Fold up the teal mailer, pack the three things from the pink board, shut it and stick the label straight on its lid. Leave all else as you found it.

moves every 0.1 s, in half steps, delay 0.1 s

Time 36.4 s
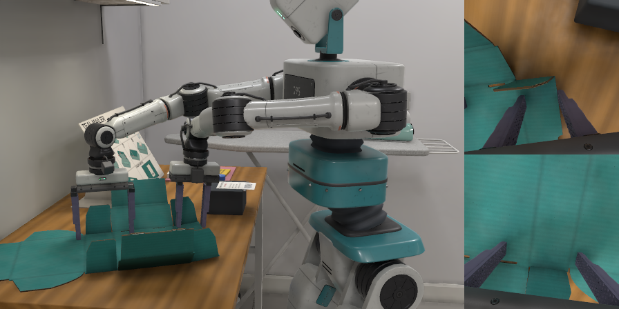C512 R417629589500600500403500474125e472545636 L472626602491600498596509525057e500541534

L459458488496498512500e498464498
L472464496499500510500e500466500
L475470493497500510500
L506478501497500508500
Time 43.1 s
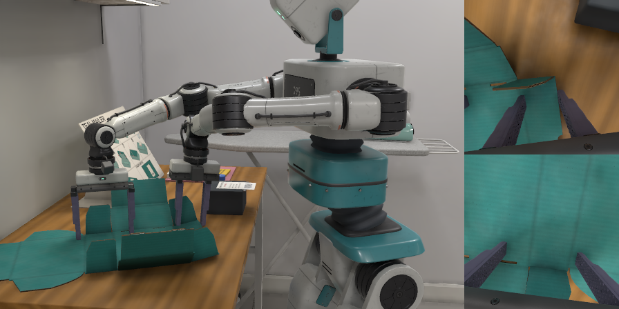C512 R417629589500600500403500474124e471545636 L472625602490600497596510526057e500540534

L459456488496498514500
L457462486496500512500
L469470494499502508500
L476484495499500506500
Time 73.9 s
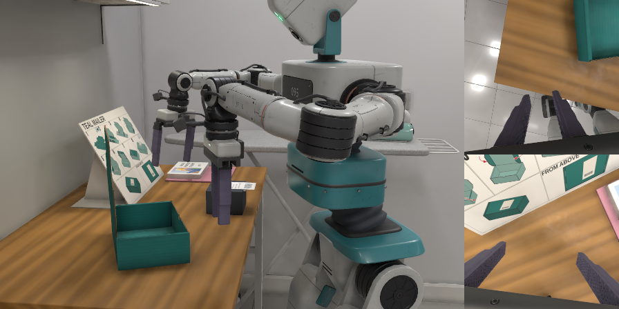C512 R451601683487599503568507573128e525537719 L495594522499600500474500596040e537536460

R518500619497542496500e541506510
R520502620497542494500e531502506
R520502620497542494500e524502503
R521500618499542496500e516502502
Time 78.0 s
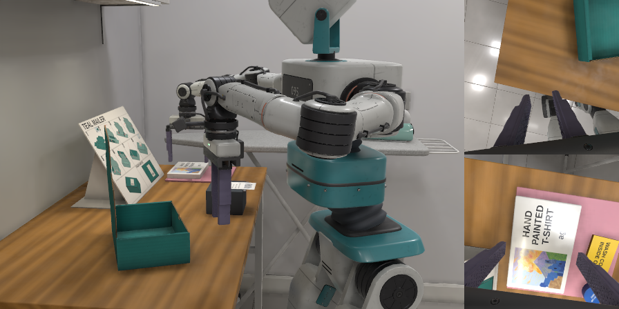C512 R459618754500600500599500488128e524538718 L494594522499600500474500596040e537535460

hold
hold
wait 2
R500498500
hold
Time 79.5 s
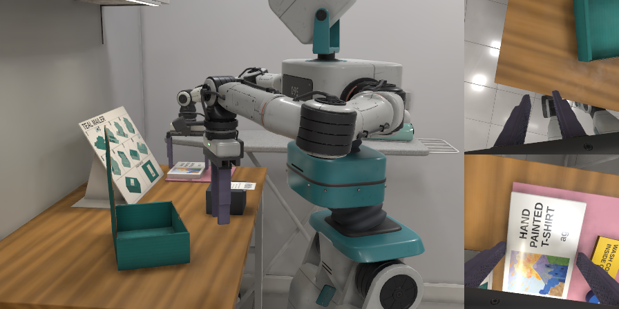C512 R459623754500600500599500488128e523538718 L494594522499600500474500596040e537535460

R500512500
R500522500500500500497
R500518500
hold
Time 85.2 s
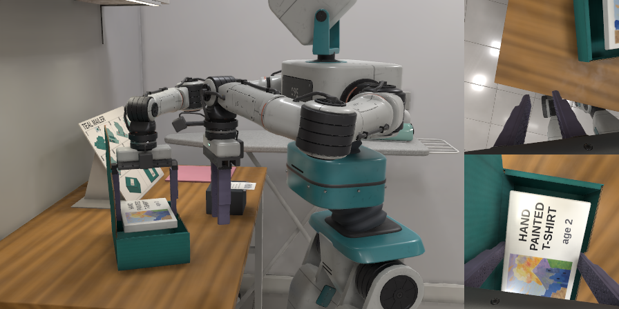C512 R447611572500600500597499526124e471543643 L494594522499600500474500596040e537535460

R497566499
R497552499
R497536499498500501510
R498518501
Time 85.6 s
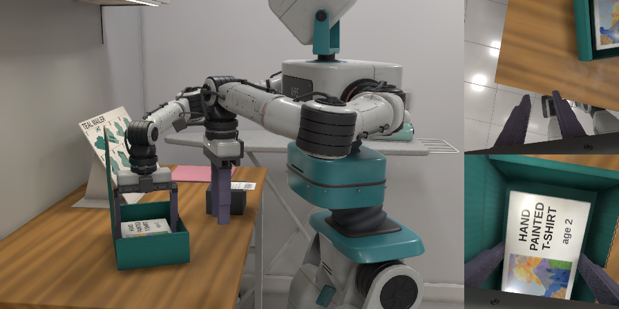C512 R447625572500600500596500526124e472549642 L494594522499600500474500596040e537535460

R498506501
hold
hold
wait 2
R500472500
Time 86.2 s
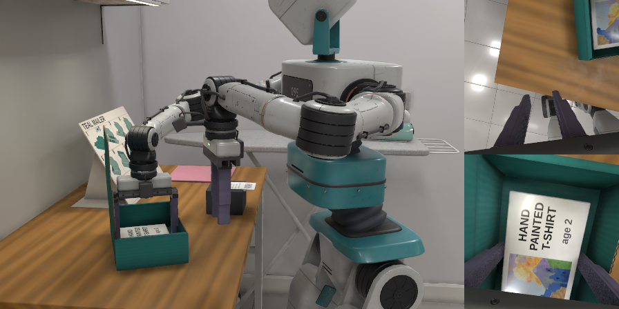C512 R446628572500600500596500526127e472550642 L494594522499600500474500596040e537535460

R500442500500500500490
R500408500500500500490e494450507
R504388503500500500490
R506398526500504500500
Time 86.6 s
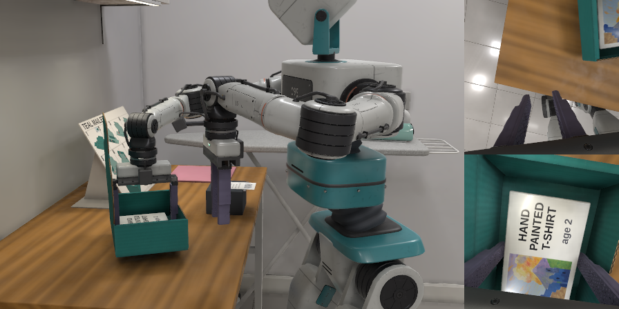C512 R446616572500600500596500526127e471544643 L494594522499600500474500596040e537535460

R511430555502506499490
R509464589502508499490
R507488612500510500490
R491500621499510498500e523496609
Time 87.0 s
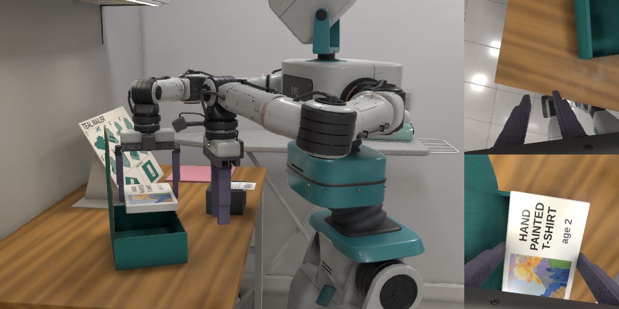C512 R448600583499600500597501522123e471537654 L494594522499600500474500596040e537535460

R479502623501508497500
R472502622502508499500
R475502620502508499500
R493500621502508499500
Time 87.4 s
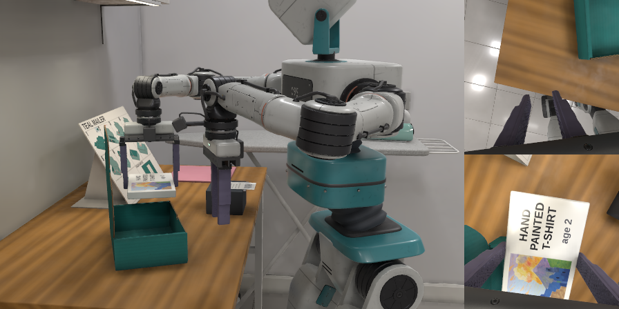C512 R444600609500600499599500516122e478537677 L494594522499600500474500596040e537535460

R514500617502510499500
R533500617500510500500e569494589
R546500615500508500500
R554500614502508499500
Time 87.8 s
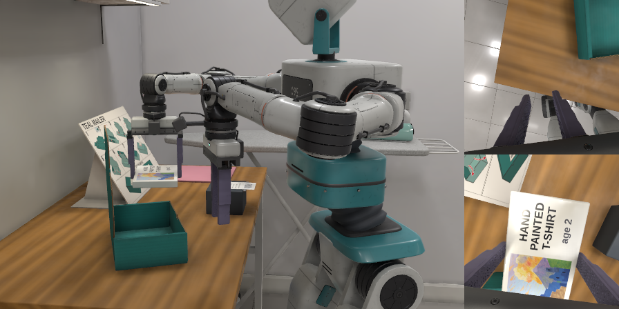C512 R446600635500600499600500509122e491537697 L494594522499600500474500596040e537535460

R554502614502510499500
R554502614501510497500
R554500614501508497500
R552500615502508499500
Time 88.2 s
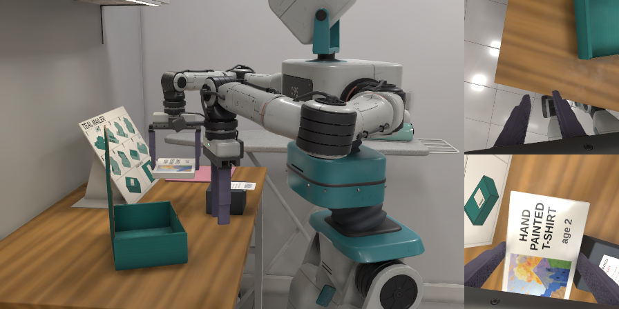C512 R458600660500600499600500502122e512537713 L494594522499600500474500596040e537535460

R552500615502510499500
R552500615500510500500
R552500615500508500500
R554500614502508499500e593502509
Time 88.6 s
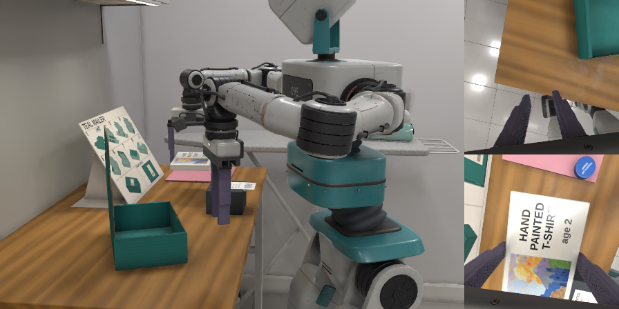C512 R470600685499600499600501496122e536535721 L494594522499600500474500596040e537535460

R554500614502510499500
R551500613502510499500
R552500615502508499500
R552500615502508499500
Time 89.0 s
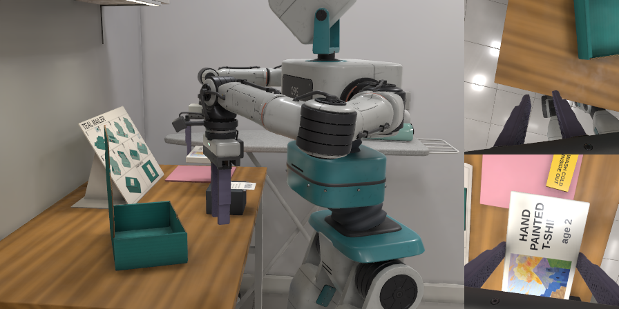C512 R481601710499600499599500489122e556535722 L494594522499600500474500596040e537535460

R550502614502510499500e543504493
R534514612502510499500
R515528606502508499500
R499532587502506499500
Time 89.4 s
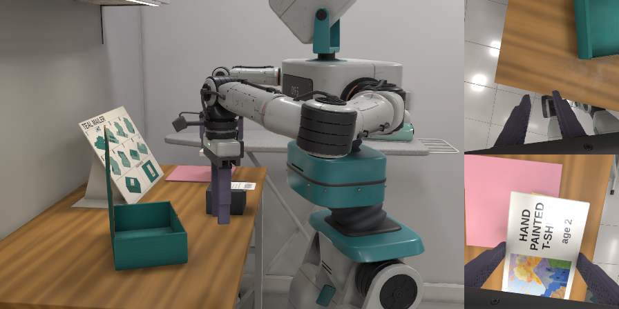C512 R491602735500600499598500482122e565535720 L494594522499600500474500596040e537535460

R489528561502504499500
R489516532503502501500
hold
hold
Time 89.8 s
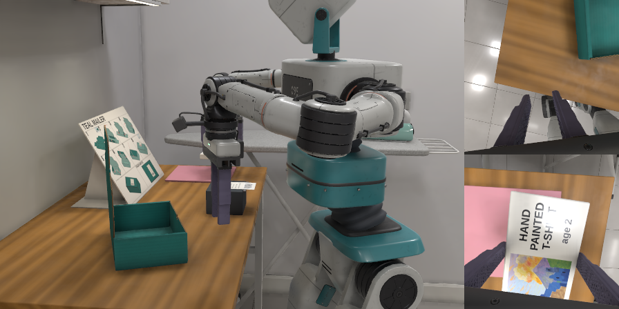C512 R491608749500600500598500479122e560535721 L494594522499600500474500596040e537535460

R499500498
hold
hold
R499500498
hold
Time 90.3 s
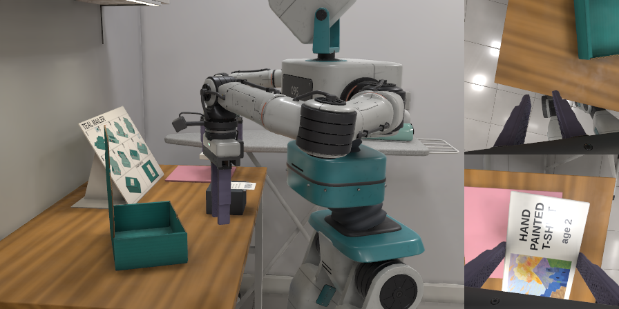C512 R490608749500600500598500479122e560535721 L494594522499600500474500596040e537535460

R499500498
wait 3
R495490476500498500509
R491480449500496500500
R488470419500494500500e508500498
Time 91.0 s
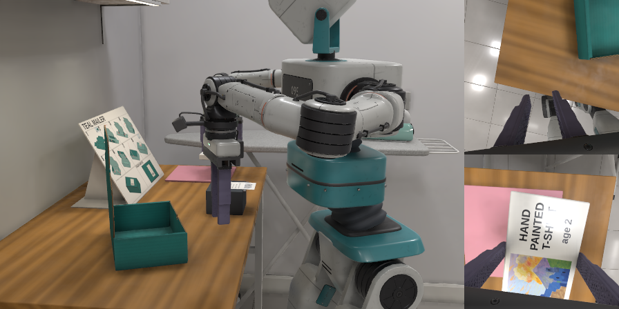C512 R490607745500600500598500480122e561534721 L494594522499600500474500596040e537535460

R485466399499490498500e506504499
R483472389499490498500e498506501
R481482385498490501509
R481492381497490499500
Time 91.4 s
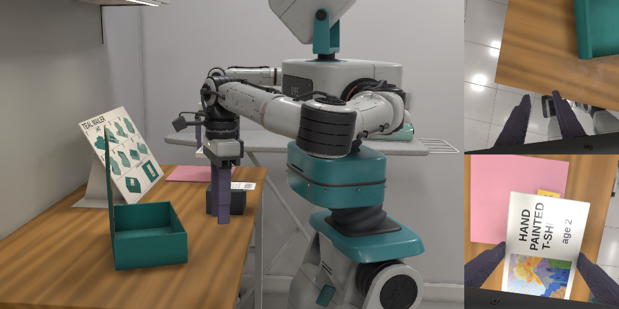C512 R487601727500600501599500486124e562535721 L494594522499600500474500596040e537535460

R480498379497488499509
R478500380497488499500
R478500380498490501500
R481500381498490501500
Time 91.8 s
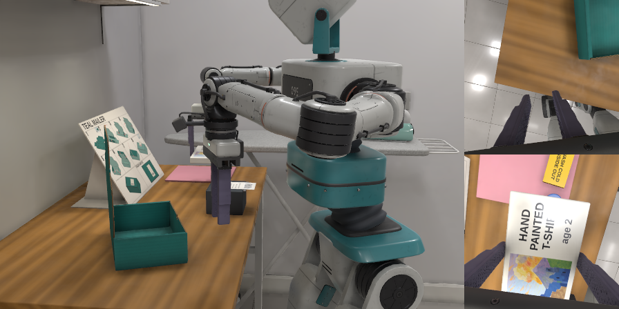C512 R482600701500600501600500494124e554534722 L494594522499600500474500596040e537535460

R481500381498490501500
R479500381497490499500
R479500381497490499500
R475500383498490501500
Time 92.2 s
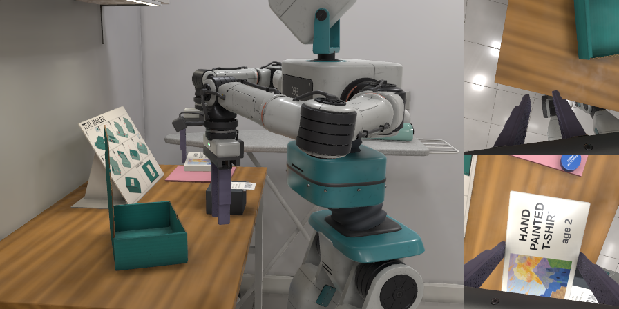C512 R478600672500600500600500502124e531535720 L494594522499600500474500596040e537535460

R471500383500488500500
R465500384500490500500
R461500386498490501500
R460502388498490501500
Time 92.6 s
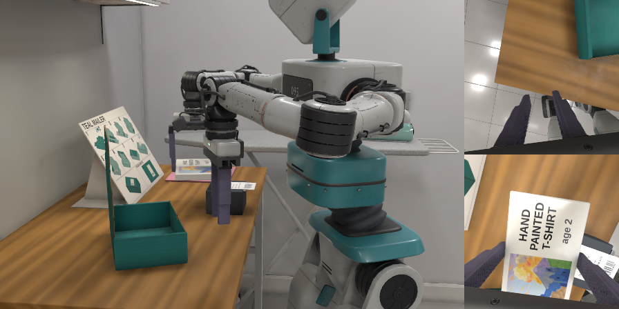C512 R472600649500600501600499509124e511538712 L494594522499600500474500596040e537535460

R458502389498490501500e402486420
R458502387498488501500
R457498386499488503500
R459502386498490501500
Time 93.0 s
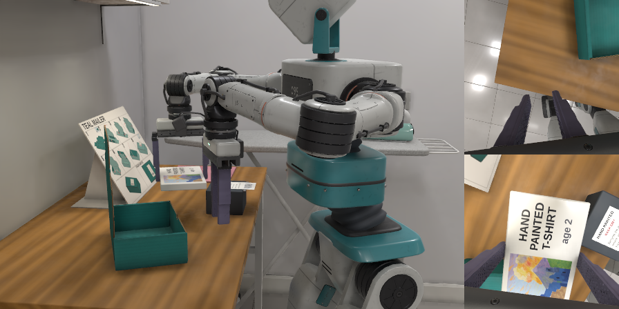C512 R463600625501600500599499517124e489537695 L494594522499600500474500596040e537535461

R458502387498490501500
R461502386498490501500
R465504384499492503500e461494395
R471506383
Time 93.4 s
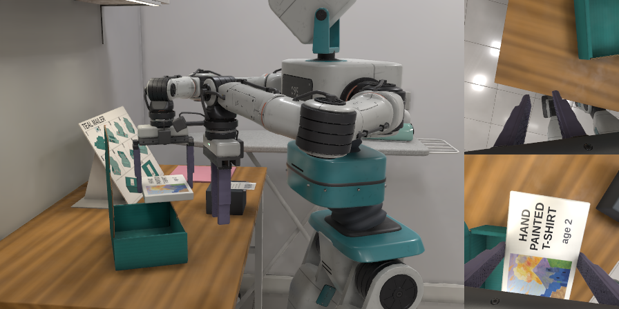C512 R454601600501600501597499524124e475538671 L494594522499600500474500596040e537535461

R475508388
R480508407
R486506434
R493502466
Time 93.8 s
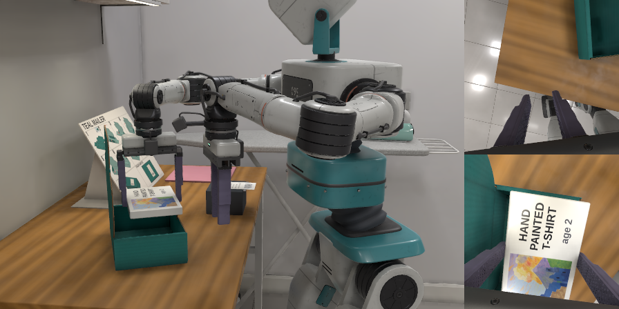C512 R449603575501600501597499526124e471538645 L494594522499600500474500596040e537535461

R498500490498498501500
hold
hold
hold
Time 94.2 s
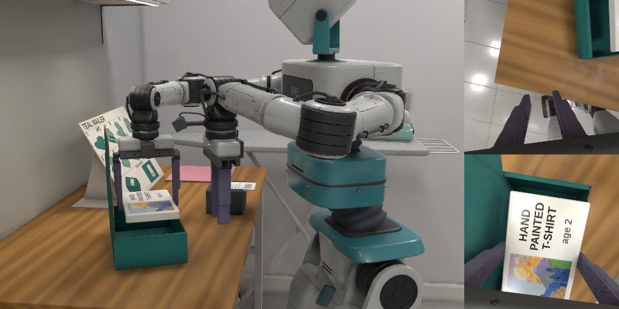C512 R448603572500600500596500527124e471538644 L494594522499600500474500596040e537535460

hold
hold
R499498503
hold
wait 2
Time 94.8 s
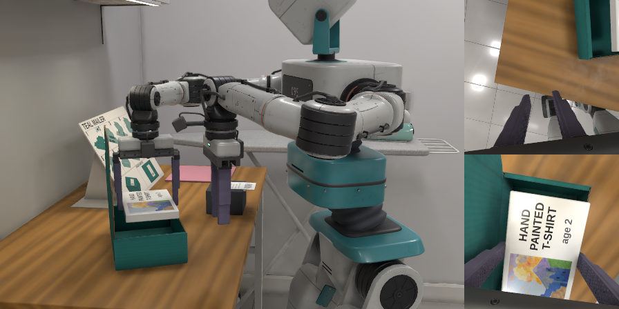C512 R448603572500600500596500527124e471538644 L494594522499600500474500596040e537535460

R490522498
R483546497500502500500
R486562498
R493564499e502526495
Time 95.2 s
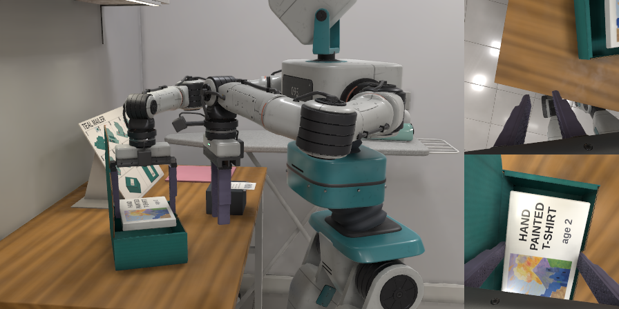C512 R446610572500600500597500526124e471541643 L494594522499600500474500596040e537535460

R497566499e503524496
R497564499
R497552499
R497536499500500500510
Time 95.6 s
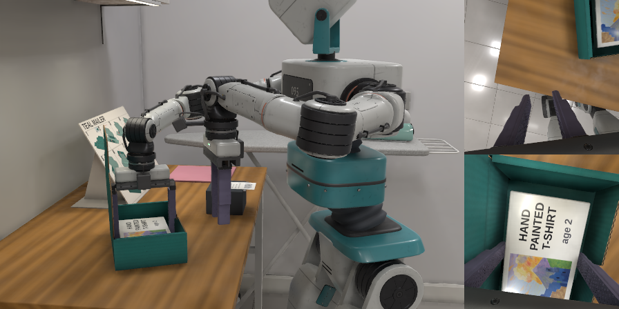C512 R445625572500600500597500526124e472548641 L494594522499600500474500596040e537535460

R500520500
hold
hold
hold
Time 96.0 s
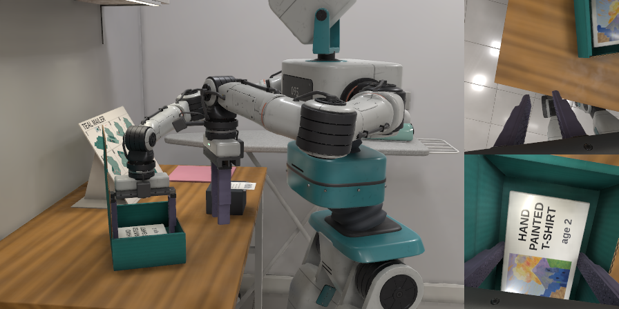C512 R445627572500600500597500526127e472550641 L494594522499600500474500596040e537535460

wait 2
R500486500
R500472500
R500452500
R503434501
